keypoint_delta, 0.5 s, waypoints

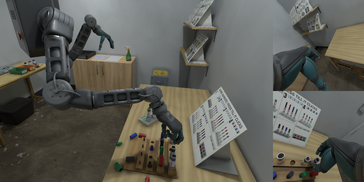R 162 496 534, 0 100 0, 82 1 -57, 33, tips 15 23 124, 24 71 126, 6 71 125, -10 40 66. L -230 249 1249, 0 100 0, -76 0 -65, 96, tips 15 12 123, 21 -106 124, 4 -106 125, -13 -107 122. Camera 669, 1 44 90, 100 -2 0

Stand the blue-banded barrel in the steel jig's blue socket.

R510539457506500499493500496t500500500i500501500m500500500r500500500 L500500500
